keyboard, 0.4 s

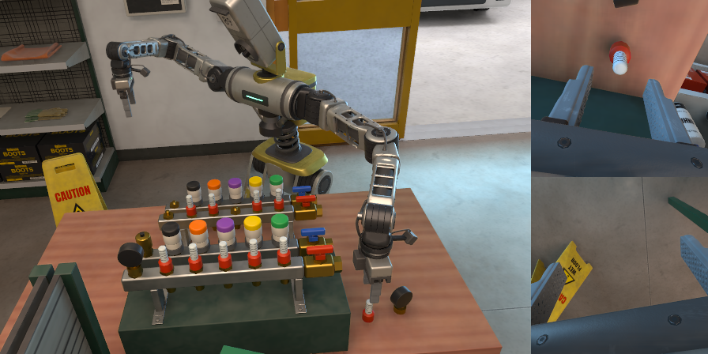R -532 661 1543, 0 100 0, 13 0 -99, 110. L 207 807 751, 0 100 0, 6 0 -100, 49. Base. Camera 1759, -3 54 84, 100 5 0

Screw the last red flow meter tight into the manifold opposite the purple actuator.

L> f13
